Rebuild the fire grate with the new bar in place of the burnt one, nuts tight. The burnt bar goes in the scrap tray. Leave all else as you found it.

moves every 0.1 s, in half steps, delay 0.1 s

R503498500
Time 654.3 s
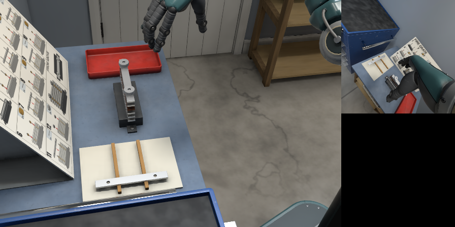C546 R511626429500600500418500443096t515488623i521606624m504606625r487607622l472604602e573598510

hold
Ri501500500r500489501l500498501
R501500498i502500500m501500500r500458494l502476507
Rm502500500r502436467l506446496
Rr503447447l507438468
Ri501500500r502476454l504461454
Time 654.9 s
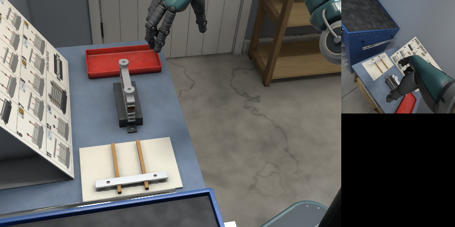C546 R510626429500600500418500443096t515488623i523605624m505606625r488552604l476565606e573599510

Rr501496475l502487462
Rl500501484
Rr500500497l501500495
hold
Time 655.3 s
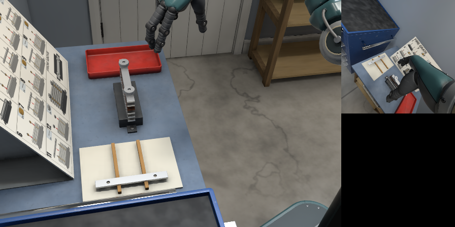C546 R510626429500600500418500443096t515488623i524605624m506606625r490540567l478539562e573599510

R500498507502502501500l500500498
R496500519502506501500r500500499l500500499
R492502534500510503500l500500499
R488504546502512504500
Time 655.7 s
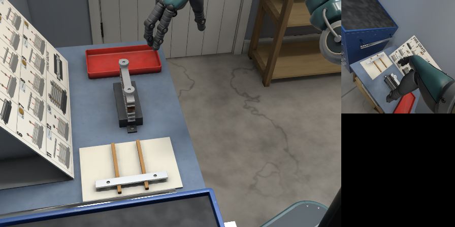C546 R509627433499600500416500446096t515488623i524605624m506606625r490540566l478539560e575600512

R487506558502514504500
R486510568502518504500e532524521
R485514576502520504500e533532523
R487518580503520502500e533536523
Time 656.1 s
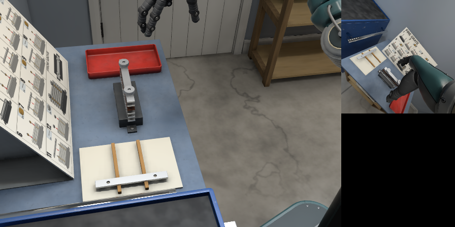C546 R505629446497600501410497457096t515488623i524605624m506606625r490540566l478539560e581605516

R490524583502520501500e532540521
R492530580500520500500e532544521
R494534574501518498500e524546518
R496536565500516497500e521546516
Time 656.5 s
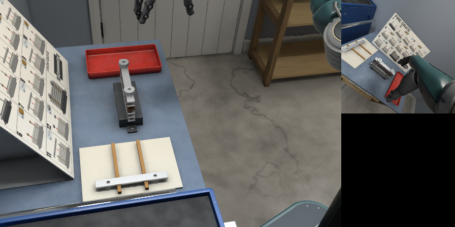C546 R503635463497600501405498470096t515488623i524605624m506606625r490540566l478539560e587614520

R498536556500514497500e520542513
R501536546500512497500e517540510
R501532536500510497500e514532508
R502524524500508497500e506526505
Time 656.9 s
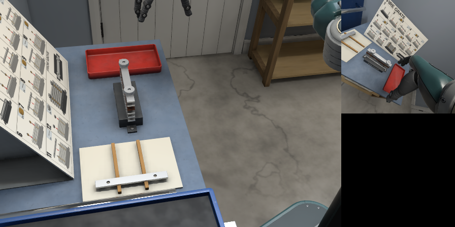C546 R502643474499600500402499478096t515488623i524605624m506606625r490540566l478539560e591622523

R502516514e505520504
R501508506
hold
hold
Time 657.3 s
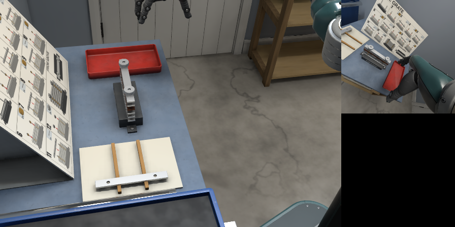C546 R503645476500600500402500480096t515488623i524605624m506606625r490540566l478539560e592625523

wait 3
R502498497
hold
R502498497
hold
hold
R495500494t500505501i500492501m500495500
R490500490t500510501i500486501m500489500
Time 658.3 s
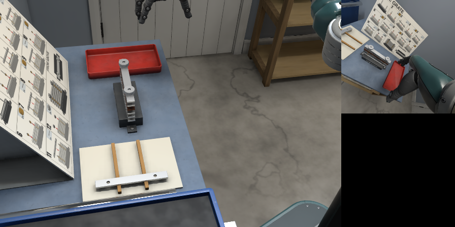C546 R502645475500600500402500480096t515489623i524604625m506605625r490540566l478539560e591624523

R481500486t500511501i500486501m500488500
R473500482t500513500i500489500m500488500
R466502479t500512500i500489500m500488500
R461504475t500513500i500489500m500488500
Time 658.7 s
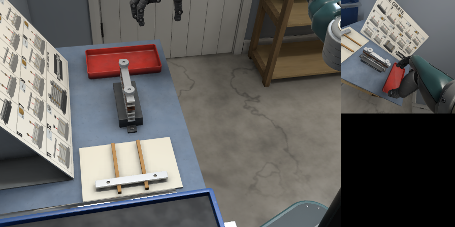C546 R497645472500600500402500480069t515504624i524587626m506590625r490540566l478539560e585624522

R459506474499500502500t500514500i500489500m500488500
R459510474t500512500i500488500m501488500
R459514474t500510500i500495500m501488500
R459516474499500502500t500507500i500494500m500495500
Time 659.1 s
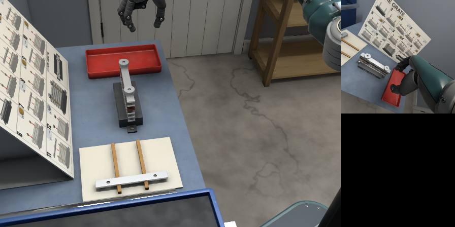C546 R488647467500600499402500480040t515519624i524573626m507575625r490540566l478539560e575625519

R463520477t500502500m500496500
R468526479t500503500
R473530482t500506499i500495499m500494499r500500499l500500499
R476534485t500501500i500500499m500499500r500501500l501500500
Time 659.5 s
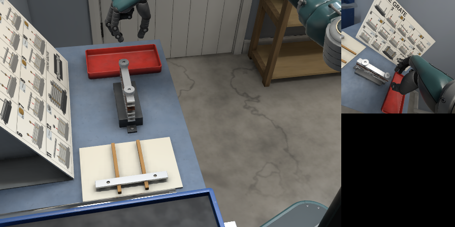C546 R480652463499600499402499480032t515523624i524570626m506570625r490540566l478539560e568627516

R482536487i500501500
R489538492r500500501
R495534496t500499500
R498530499
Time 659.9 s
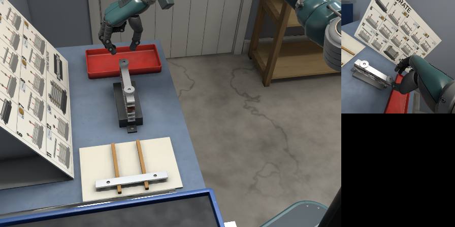C546 R477660461500600499402499480032t515523624i524571625m506570625r490540566l479539560e567627516

R501524498
R503520500
R503510500
hold
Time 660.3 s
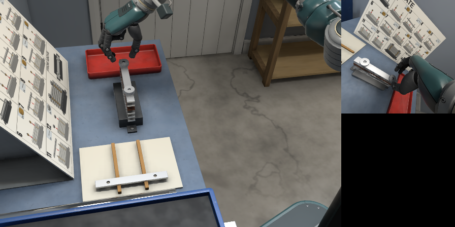C546 R477665461499600499402499480032t515523624i524571626m506570625r490540566l479539560e567626516

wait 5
R503498500
hold
hold
R506510499
R506522499
R504524498
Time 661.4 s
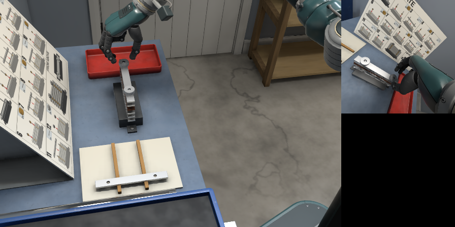C546 R477667461499600499402499480032t515523624i524571626m506570625r490540566l479539560e568626516

R506518499
R516510502
R527502501e523496510
R527498481e509502504
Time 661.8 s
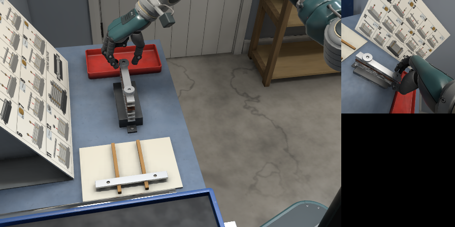C546 R480670461499600499402499480034t515523624i524572626m506571626r490540566l479539560e571625517

R514498458e482512494
R481500453i500495499
R451500473i500499500m500493498
R453500512
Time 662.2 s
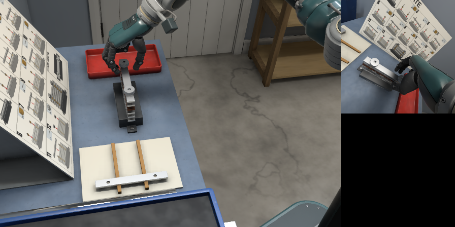C546 R476670454499600499402499480032t515523624i524570625m506571625r490540566l479539560e563628514

R476498542m500499500
R490498560m500501500
R496498565t492504500
R523498555t486507500
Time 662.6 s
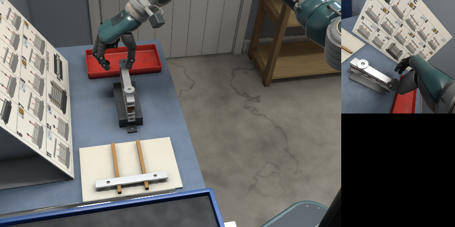C546 R473670463500600499402499480042t523513625i524570626m506570625r490540566l479539560e566627515

R550500530t487513499
R552498484t498503499
R532494454t501500500
R516498439
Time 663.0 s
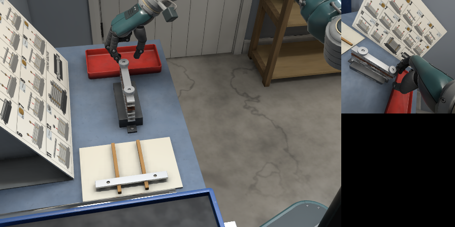C546 R481670466499600500402499482033t513524624i523573626m505572625r490540566l479539560e573625518

R510500424t502499500m501498500
R484500422i501495499
R455500431i501493499m506497500
R454500458i501493498
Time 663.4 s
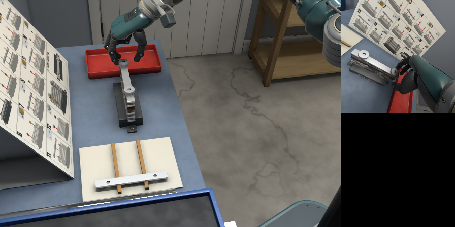C546 R477669457499600499402498482031t515523624i524570625m504570625r490540566l479539560e564628515

R469504527i500499500
R488502569i500501500m500501500
R497502570
R525502559t489499500
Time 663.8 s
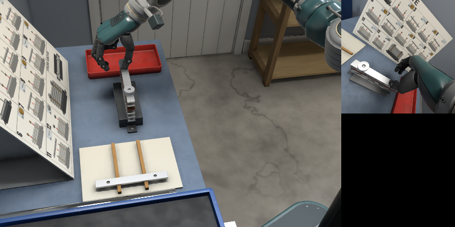C546 R473669461500600498402499479035t530519624i524570625m506570625r490540566l479539560e565627514

R551500541t485503500e557486523
R550498493t493504499e535496514
R531496453t499501500e500502500
R514498435500498500500t500501500
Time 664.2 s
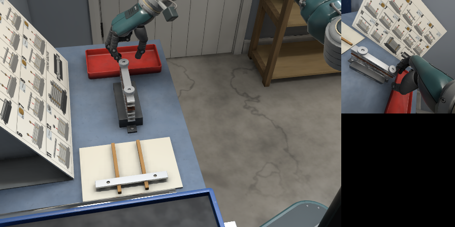C546 R481670466499600499402499482034t514523624i523573625m505571625r490540566l479539560e573625518

R511500423
R485500424i501495500
R455500431i501492499
R453498457i501493499m507502500
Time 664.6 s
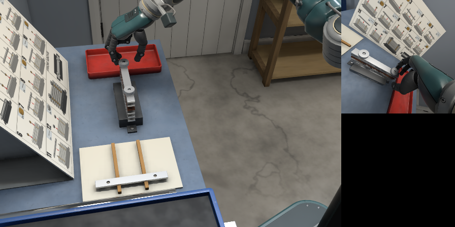C546 R477669459498600498402498483032t515523624i524571625m504569625r490540566l479539560e565628516

R468504519i500499500
R486500568
R497502573i500502500
R526502562t490499500i500501500m499500500
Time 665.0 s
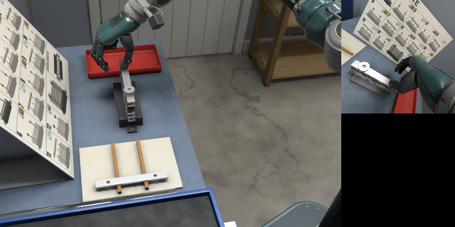C546 R473669460500600497402499478035t530520624i524570625m507571625r490540566l479539560e565627514

R551502546
R546500515t493504499
R523496500t499501500
Rt501500500
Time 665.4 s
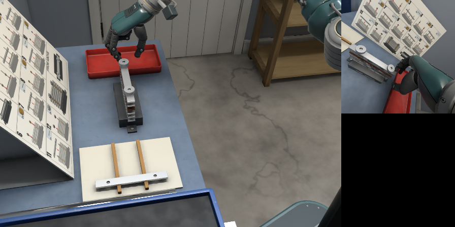C546 R480670468499600498402499480033t514523624i524572626m506571625r490540566l479539560e574623519

hold
hold
hold
R507498475
R509498452
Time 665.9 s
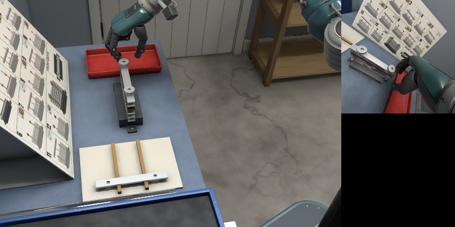C546 R480670468499600498402499480033t515523624i524571625m506571625r490540566l479539560e574623518

R513500437
R511500433i501494499
R483500450i500494499m501498500
R452502474i500499500m501494499
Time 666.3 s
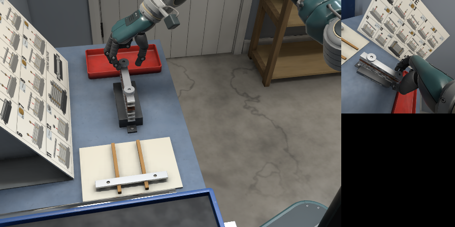C546 R481669456499600498402499480034t515523624i524570625m506573626r490540566l479539560e567626516

R450502513m501498500
R475500543
R490498560t499503500m500501500
R496498565t492505500e528492513
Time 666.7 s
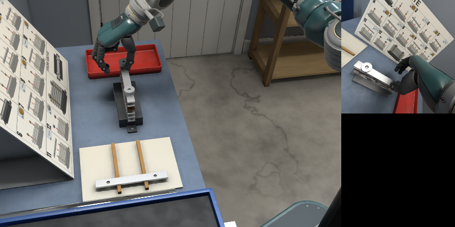C546 R473670458500600498402499479036t525519625i524570625m507570625r490540566l479539560e564627514

R522500557e541490519
R550498530t487514498
R555498484t498503499
R533496453t501500500
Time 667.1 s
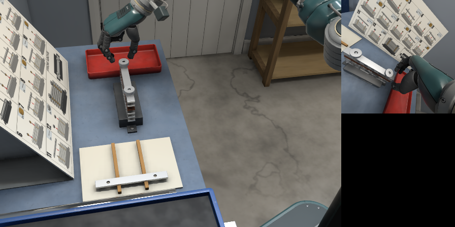C546 R479670468499600498402499480031t513525624i524570625m506571625r490540566l479539560e573624518

R514498438
R511500423m501499500
R484500422t501499500i501495499
R456500432i501493499m505498500
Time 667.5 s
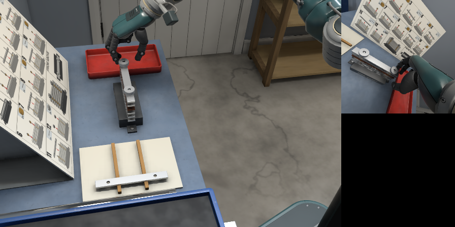C546 R481670465498600501401499485035t515524625i523576626m500571625r490540566l479539560e569626517

R454500458i500493499m507501500
R468504526i500499500
R486500568i500501500m501501500
R497502573
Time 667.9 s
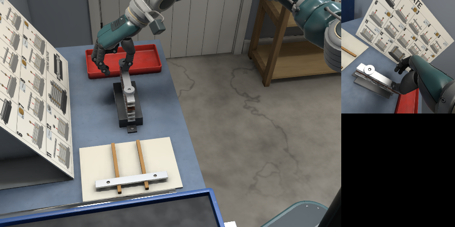C546 R473669456499600498402499479031t521523624i524569625m506570625r490540566l479539560e564627514

R525502559t489500500
R551500541t485504500
R550498490t493504499
R531496453t499502500
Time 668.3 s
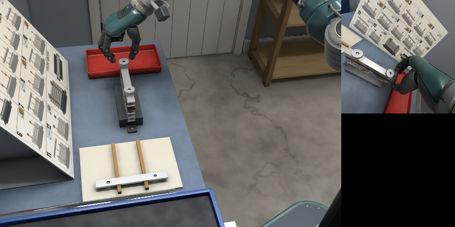C546 R479670468499600498402499480033t515522625i524570625m507571625r490540566l479539560e574623518

R515498436t500501500
R511500423
R484500422t501500500m502499500
R455500431i500493500m505499500
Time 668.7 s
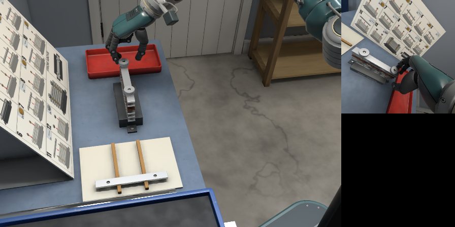C546 R481670465498600501401499485035t514523624i523576626m500571625r490540566l479539560e569625517

R453500457i500493500m507502500
R468504519i500498500
R488500569i500501500
R498502576e529494515
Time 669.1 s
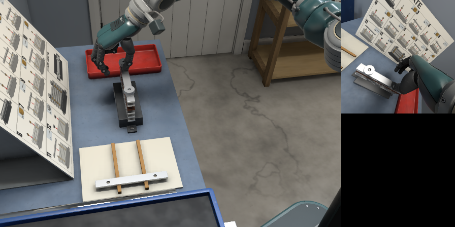C546 R473669456500600499402499479031t520524625i524568625m507570625r490540566l479539560e564627514

R525502564m499500500
R550502543t483502500
R549500495t491504499
R531496453t498501500
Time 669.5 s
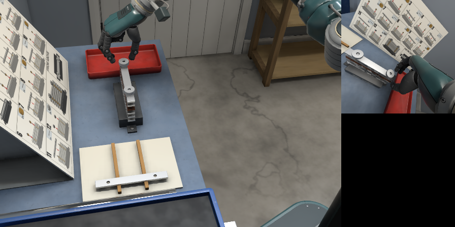C546 R479670468499600498402499480033t515522625i524570626m506570625r490540566l479539560e573624518

R515498436t501500500
R510500424t502500500
R484500425i501495499m504499500
R456500432i501492499
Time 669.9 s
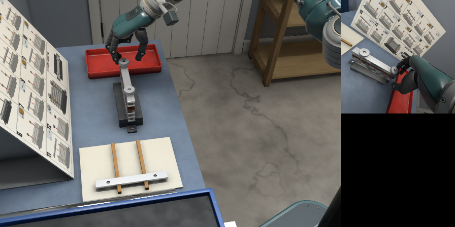C546 R481670465498600501401499485035t515523624i523576626m500570625r490540566l479539560e569625517

R454500458i501493499m508502501
R467502520i500499500m503501500
R486500568i500501500m500501500
R497502573t499501500i500502500
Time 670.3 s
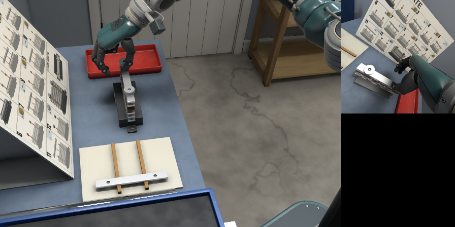C546 R473669456500600498402499479032t521523624i524568625m507570625r490540566l479539560e564627514

R526502562
R549500547t485506500
R545500517t492506499
Rt498502500
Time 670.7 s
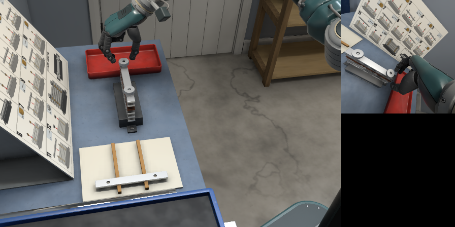C546 R479670468499600498402499480033t516523625i524570625m506571625r490540566l479539560e574622519

Rt499500500
Ri499499500
hold
R503498500
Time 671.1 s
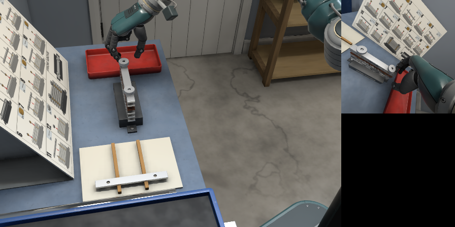C546 R480670468499600498402499479032t514523624i524570625m506571625r490540566l479539560e574622518

R505496486
R511494463
R512494444
R518496430
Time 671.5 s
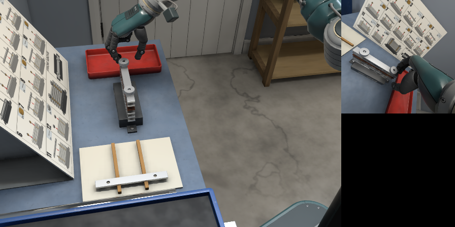C546 R481669463499600498402499480036t514523624i523577626m506571625r490540566l479539560e572623518

R499498442i501492499
R465500461m500494499
R446500495i500499500m500496499
R463500529i500501500m500499500
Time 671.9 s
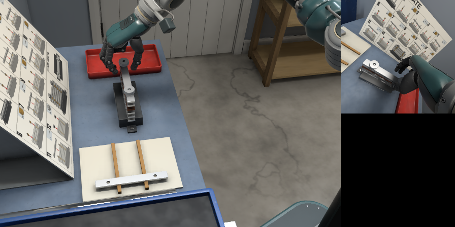C546 R475669454499600498402499479032t514523624i524569625m506570625r490540566l479539560e563627514

R485498554
R493496565e522498511
R510498563e534492515
R539498547t486511499
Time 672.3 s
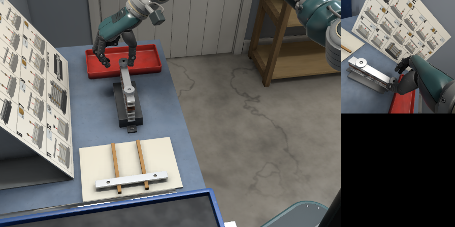C546 R473669465499600498402499480037t518518625i524571625m506570625r490540566l479539560e567626516

R556500505
R542496464502500501500t500502500
R522498441t501500500
R515500431t502499500i501497500
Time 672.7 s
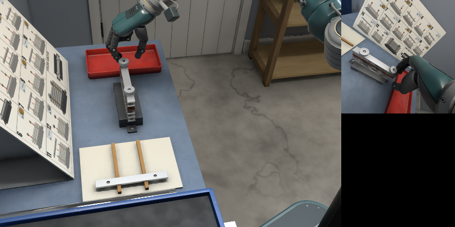C546 R481669463498600499402498481035t514524624i523578626m506570625r490540566l479539560e572623518

R497500440i501491499
R463500459
R446500495i500499500m500496499
R463502529i500501500m500499500
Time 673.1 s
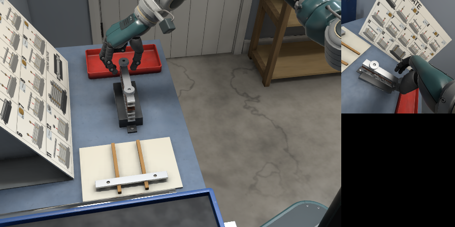C546 R475669454499600499402499480031t515523624i524569625m506570625r490540566l479539560e563627514

R485498554
R493496565
R510498563t489502500
R539498547t488509499
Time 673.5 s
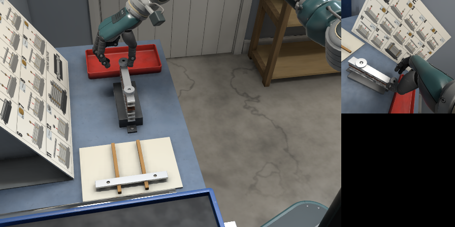C546 R473669465499600499402499480037t519518625i524570625m506570626r490540566l479539560e567625516

R556498505t494506499
R544494465t499502500
R521498443
R513500430t501500500
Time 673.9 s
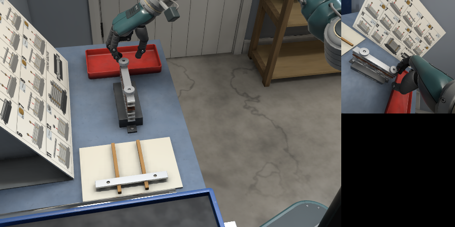C546 R481669463498600499402498481035t514524624i523578626m506570626r490540566l479539560e572622518

R497500440i501491499
R466500459
R448500496i500499500m500497499
R463502529
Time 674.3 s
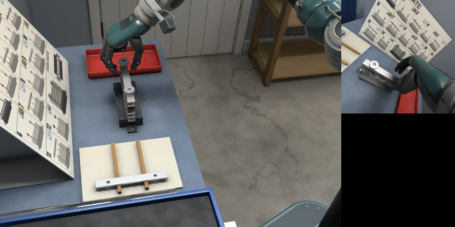C546 R475669454499600499402499479031t515524624i524570625m506570626r490540566l479539560e563627514

R483498552
R492496564e520498510
R509498562t489501500e534492515
R540498550t487508500
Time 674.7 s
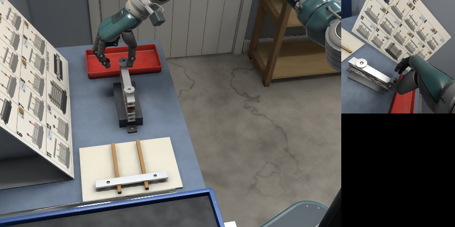C546 R473669465499600499402499480037t519518625i524570625m506570625r490540566l479539560e567626516

R555500507t493507499
R544496465t499502500
R522496441
R515498431
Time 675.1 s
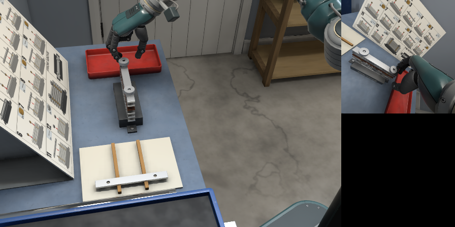C546 R481669463498600499402498481035t514524625i523578626m506570625r490540566l479539560e572623518

R497500440i501491499
R464500458
R448500493i500499500
R463500529i500501500
